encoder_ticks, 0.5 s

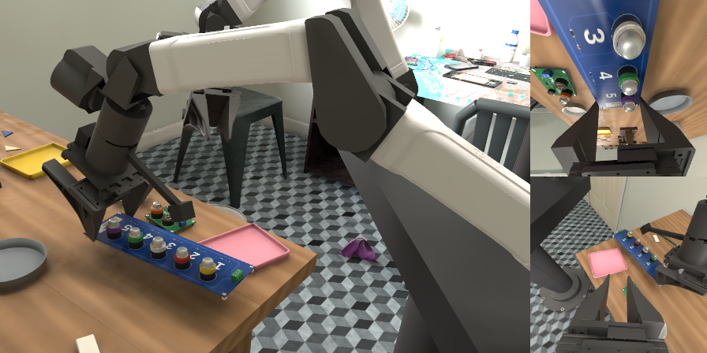R joints 9 33 96 47 39 88, 430 -76 931, -8 78 -63, 98 19 11, 30. L joints 27 65 39 48 86 -6, 576 26 828, 37 -27 -89, 56 83 -2, 69. Camera 427 623 1212, -10 -89 -45, -99 7 8
2155,2420,3137,2586,2491,3046,30,2357,2792,2494,2599,3025,1983,69

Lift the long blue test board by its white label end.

2155,2420,3137,2586,2491,3046,30,2379,2738,2561,2570,3125,2191,59
